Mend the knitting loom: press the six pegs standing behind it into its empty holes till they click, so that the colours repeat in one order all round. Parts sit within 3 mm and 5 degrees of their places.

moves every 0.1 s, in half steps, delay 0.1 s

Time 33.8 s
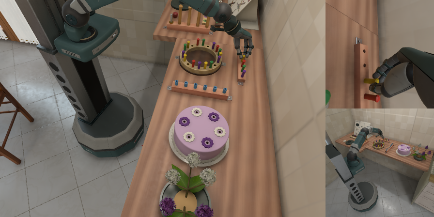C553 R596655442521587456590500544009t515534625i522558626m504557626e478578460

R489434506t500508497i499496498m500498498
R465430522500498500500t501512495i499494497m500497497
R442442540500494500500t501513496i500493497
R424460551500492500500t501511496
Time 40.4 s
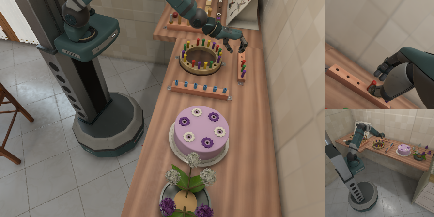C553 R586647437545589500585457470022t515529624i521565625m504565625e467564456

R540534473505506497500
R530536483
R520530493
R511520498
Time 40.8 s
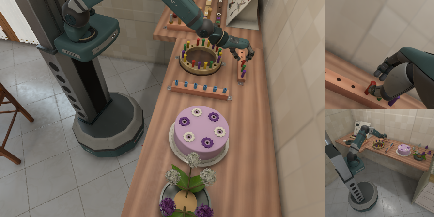C553 R594654433546589502583457466022t515529624i521565625m504565625e473572454

hold
R500502500
hold
hold
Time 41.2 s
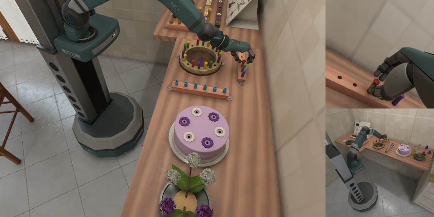C553 R595656433547588502583457466022t515529624i521565625m504565625e474573454

Rt500505500i500495500m500496500
R500500500
Ri500495500m500496500
R502500500t500504500i500495500m500495500
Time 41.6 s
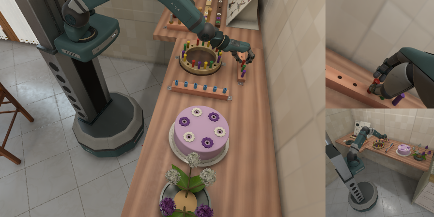C553 R595656432547588502583457466013t515533624i521560625m504562625e474573454

Rt500504500i500495500
R500500500t500499500i500499500m500495500
Rm500495500
Rm500495500
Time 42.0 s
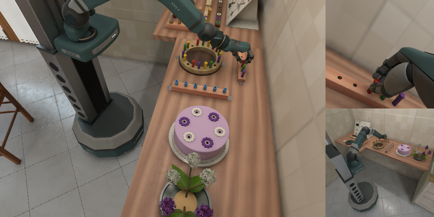C553 R595656433547588502583457466010t515533625i521559626m504557625e474573454

Rt500506499i500495499m500501500
Rt501511497i500493498m501501499
Rt500509498i500494499
Rt501508498i499494498m500498499
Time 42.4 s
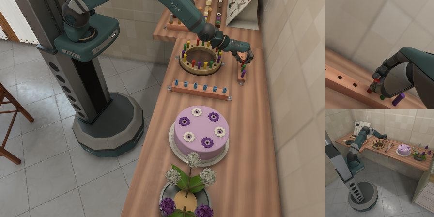C553 R595656433547588502583457466008t515535624i522558626m504557625e474573454

R500498500
R500488500
R500474500t501508498
R496450499
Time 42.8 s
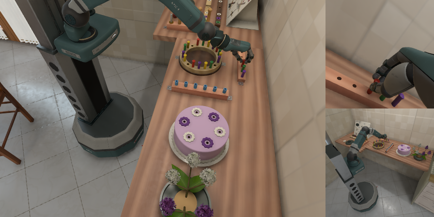C553 R595654433547588502583457466007t515535624i521557626m504556625e473573454

R488430500t501509498
R460426499500502500500t501509497
R429438497i500494498
R405460497500504502500t501510497
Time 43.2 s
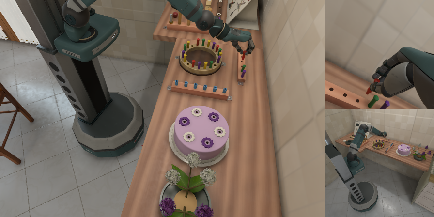C553 R587640432547588501583456465007t515535624i521557626m504556625e464561455

R393482497502504502500i500493498m501498499
R393500497502506502500t501510497
R401516496501506504500i499493497
R435538498m500497498
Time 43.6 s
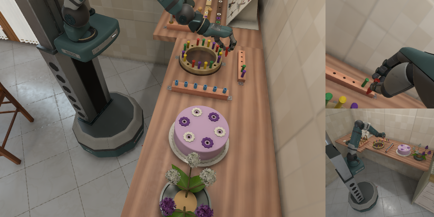C553 R568638432546589500582457462006t515535624i522557626m504557625e453551456

R470552499
R494548499
R498532500
R498514500
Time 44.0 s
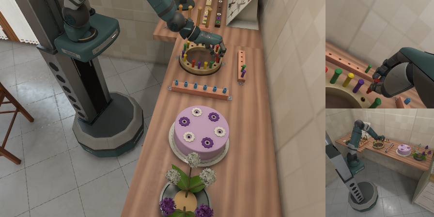C553 R562647431545589500582458461006t515535624i521557625m504556624e452551456

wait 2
R500500500
hold
R500500500502500502500
R502502500502500509500
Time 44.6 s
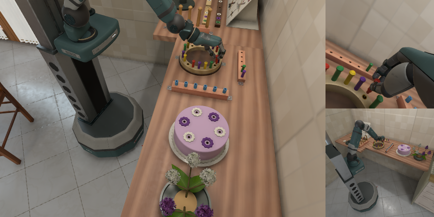C553 R562648431545589500582459461006t515535624i521557625m504556624e453551456

R504502499504500513500
R504504499505500515500
R502506500504500513500
R500508500
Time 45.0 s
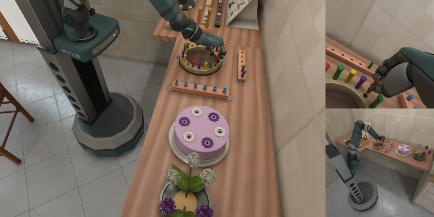C553 R562649431537593503586467460006t515535624i521557625m504556624e453551455

R500510500
R500510500
hold
R500502500
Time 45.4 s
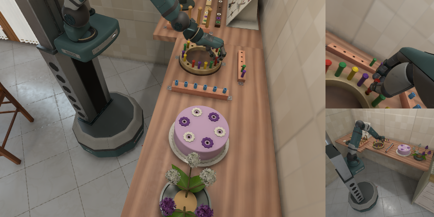C553 R562651431535594503586469460006t515535624i521557625m504556624e454552455

hold
hold
R500506500t502516494i499489496m500496498
R498512500500500502500t503522491i499485494m500494498
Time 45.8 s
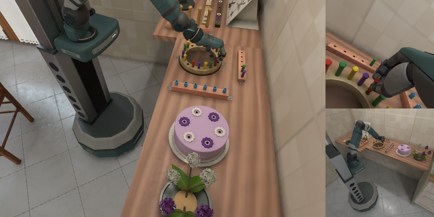C553 R562651431535594503586469460006t515536624i521557625m504556624e454552455

R498520500t503522491
R498526500
R500530500i498485494m501493497
R502530500t502516494m501492496
